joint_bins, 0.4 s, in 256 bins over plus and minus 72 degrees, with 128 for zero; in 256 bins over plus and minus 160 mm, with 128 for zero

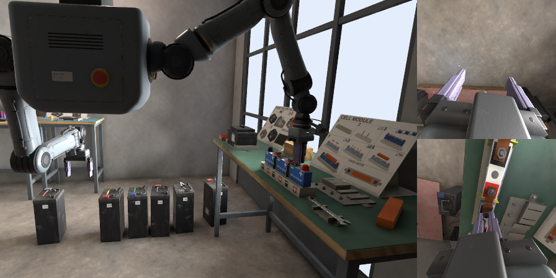R joints 5 129 -77 106 -16 24 60, 114 -698 935, -1 -1 -100, 52 -85 0, 12. L joints 4 1 0 97 5 -100 -5, 454 259 751, 0 0 -100, 0 -100 0, 94. Torso joints 419. Base. Camera -770 -295 1175, 98 -7 -19, -6 -100 3

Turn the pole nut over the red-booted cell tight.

146 126 125 129 111 125 212 0 128 128 128 128 128 128 128 255 127 128 128 128
